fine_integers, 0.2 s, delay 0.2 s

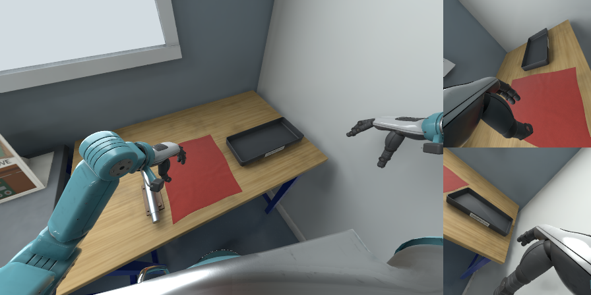R 321 -494 1046, 0 0 -100, 100 0 0, 96, tips 15 -12 123, 21 106 124, 4 106 125. L 398 78 985, -2 1 -100, -83 56 2, 57, tips 15 -13 125, 21 -83 126, 4 -86 125. Base. Head -12 52. Camera 125 -15 1409, 61 -12 -78, -20 -98 0
32135,-49363,104590,-22204,-22216,-20,9600,1503,-1201,12308,2122,10562,12425,404,10632,12533,39822,7810,98467,14642,-27658,-266,5655,1531,-1285,12456,2110,-8312,12562,413,-8567,12534,0,0,0,-2023,9003

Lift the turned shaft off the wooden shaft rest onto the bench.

32139,-49362,104582,-22210,-22216,-4,9600,1500,-1198,12309,2123,10560,12426,403,10630,12534,38881,14312,96998,9268,-29939,-187,5509,1533,-1157,12457,2109,-8252,12560,414,-8274,12531,-8,15,1,-2030,9003
